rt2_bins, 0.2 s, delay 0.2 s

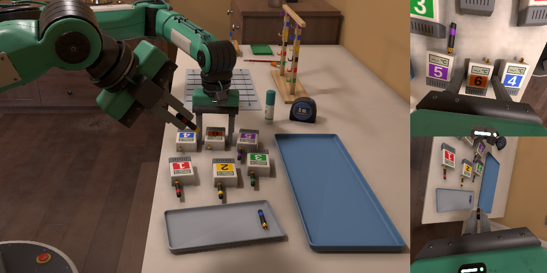R 614 344 236, 8 71 -71, 8 70 71, 8. L 364 600 21, -1 0 -100, -63 -77 1, 66. Camera 1109 35 506, -72 52 -46, 58 81 0

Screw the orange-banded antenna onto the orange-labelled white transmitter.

0 128 128 128 128 128 128 255 128 128 128 128 128 128 103
